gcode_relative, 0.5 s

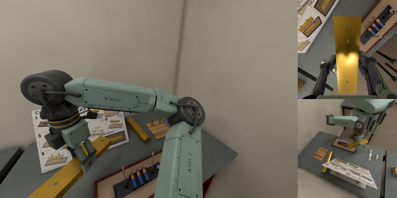R 447 243 204, 0 1 -100, -33 -94 -1, 59. Base. Camera 249 7 518, 91 7 -41, 8 -100 0

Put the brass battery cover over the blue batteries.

G91 G1 X65.0 Y-114.4 Z0.3 A-0.5 B0.3 C-27.1 S49.3
